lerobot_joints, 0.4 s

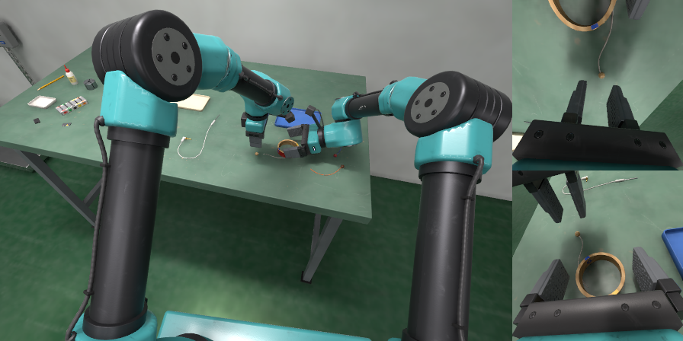R joints -2 55 80 61 56 55, 688 -30 892, 8 92 -39, 100 -9 0, 94. L joints -19 47 95 -26 48 123, 661 80 919, 0 0 -100, -100 9 0, 33. Camera 46 9 1497, 64 8 -77, 12 -99 0
{"right_j1.pos": -2.2, "right_j2.pos": 55.0, "right_j3.pos": 80.4, "right_j4.pos": 61.2, "right_j5.pos": 55.8, "right_j6.pos": 54.8, "right_grip.pos": 100, "left_j1.pos": -19.2, "left_j2.pos": 46.6, "left_j3.pos": 94.6, "left_j4.pos": -25.7, "left_j5.pos": 48.3, "left_j6.pos": 122.9, "left_grip.pos": 35}

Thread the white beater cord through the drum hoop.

{"right_j1.pos": -1.9, "right_j2.pos": 56.7, "right_j3.pos": 78.9, "right_j4.pos": 59.9, "right_j5.pos": 57.4, "right_j6.pos": 54.3, "right_grip.pos": 100, "left_j1.pos": -19.2, "left_j2.pos": 46.6, "left_j3.pos": 94.6, "left_j4.pos": -25.7, "left_j5.pos": 48.4, "left_j6.pos": 122.9, "left_grip.pos": 35}
